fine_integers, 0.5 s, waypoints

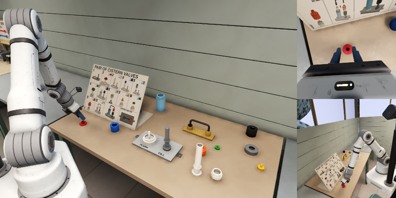R 301 427 50, 39 11 -91, 26 -96 -1, 36. Base. Camera 109 -597 679, 47 74 -48, 84 -55 -3
30054,42669,5007,-29861,-4005,-6370,3609,0,0,0

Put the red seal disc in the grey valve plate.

30394,42363,1861,-29854,-4000,-6364,3609,-2,0,0
